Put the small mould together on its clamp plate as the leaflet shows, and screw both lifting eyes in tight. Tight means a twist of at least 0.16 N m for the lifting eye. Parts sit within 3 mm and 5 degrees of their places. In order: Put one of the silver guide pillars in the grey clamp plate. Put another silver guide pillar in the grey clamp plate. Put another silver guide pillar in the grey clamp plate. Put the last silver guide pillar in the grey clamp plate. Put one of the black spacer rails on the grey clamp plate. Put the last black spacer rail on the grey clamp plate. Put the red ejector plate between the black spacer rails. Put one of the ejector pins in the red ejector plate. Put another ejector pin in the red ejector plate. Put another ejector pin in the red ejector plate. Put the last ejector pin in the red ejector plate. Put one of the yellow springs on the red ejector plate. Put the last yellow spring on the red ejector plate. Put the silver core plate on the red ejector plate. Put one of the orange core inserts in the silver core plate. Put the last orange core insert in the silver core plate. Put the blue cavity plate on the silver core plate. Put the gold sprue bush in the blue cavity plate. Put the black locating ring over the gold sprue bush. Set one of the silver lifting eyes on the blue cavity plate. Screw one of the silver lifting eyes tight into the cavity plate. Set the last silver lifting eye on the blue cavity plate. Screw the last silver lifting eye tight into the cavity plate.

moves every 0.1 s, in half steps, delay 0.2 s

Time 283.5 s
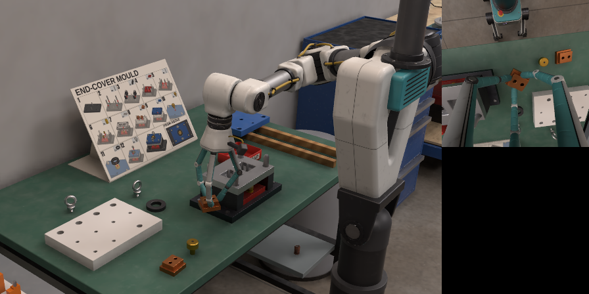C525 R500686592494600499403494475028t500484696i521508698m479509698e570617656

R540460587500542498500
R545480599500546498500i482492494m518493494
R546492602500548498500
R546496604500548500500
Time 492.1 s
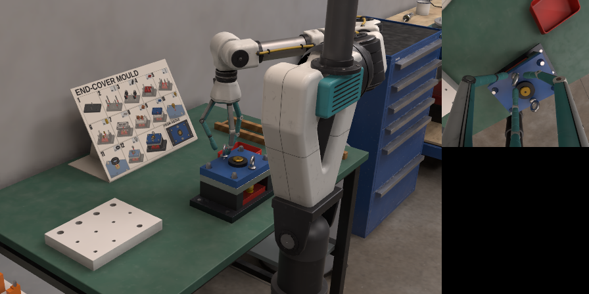C525 R507682649500600499598499479031t500479699i520512699m481511699e597600654

Rt500505498i492495497m508495497
Rt500511496i486492494m515491494
Rt500516495i482489493m520488492
Rt500510496
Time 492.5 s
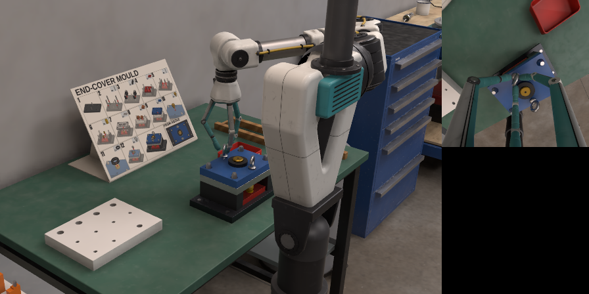C525 R507682649501600499598499479012t500489697i509506697m488508698e597600654

Rt500510497i488491496m512489495
R498494498500508502500m512490495
R498494498500544502500i488492495e506492499
R498494498502586502500t500511497i487491494m513489494
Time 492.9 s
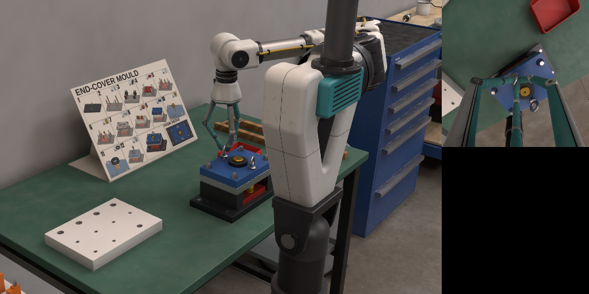C525 R507682649501600499598499478000t500493696i504504696m496506696e597600654

R498494498502618500500
R498496498502632500500
R498496498500636500500t500511496i486491494m513488494
R500496500500638500500
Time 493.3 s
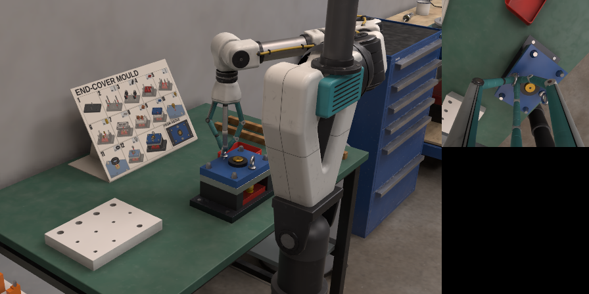C525 R507682649500600499572499430000t500494697i505504697m497506697e598600654

R500496500500638500500t500512496m513488494e506498499
R500496500502640500500m514488493
R500496500502640500500
R502496500502640500500i485490493
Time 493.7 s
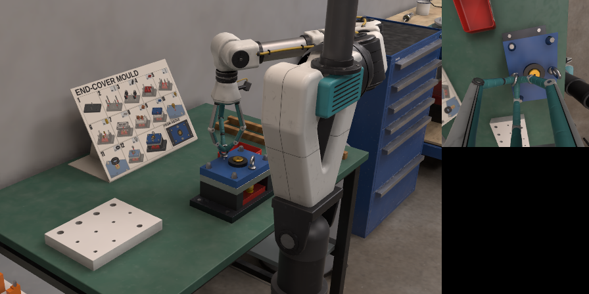C525 R506682649500600499502499400000t500494697i505504697m497506697e598601654

R502496500500638500500m514487493
R502496498500638500500
R503496497500638500500t500512495e508496498
R503496497500638500500
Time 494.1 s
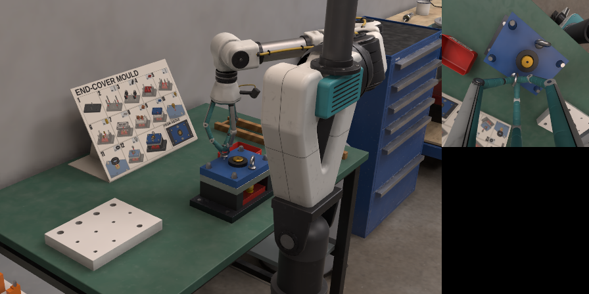C525 R506682650499600500431499428000t500494697i505504697m497506697e598602654

R503496497500640500500
R503496495500640500500
R503496495500640500500
R503496495500638498500
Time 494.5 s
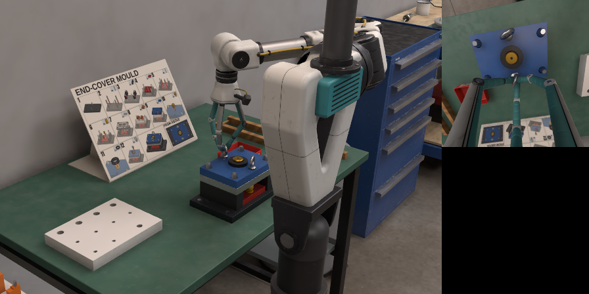C525 R506682650499600500400499498000t500494697i505503697m497506697e598602654

R503496495500638498500
R501496494500638500500e500498500
R501496494500638500500
R501496494500638500500
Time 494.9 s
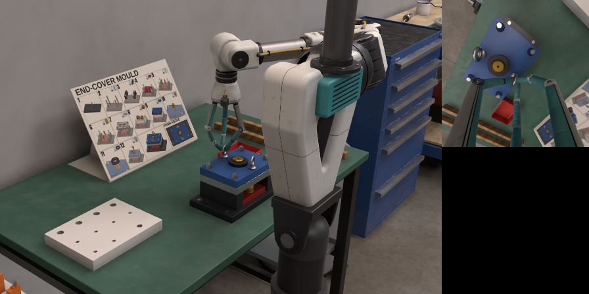C525 R507682650500600500428500569000t500494697i505503697m497506697e598603654

R501496494500638500500
R501496494500640500500
R499496494500640500500
R499496494500638500500e504500499
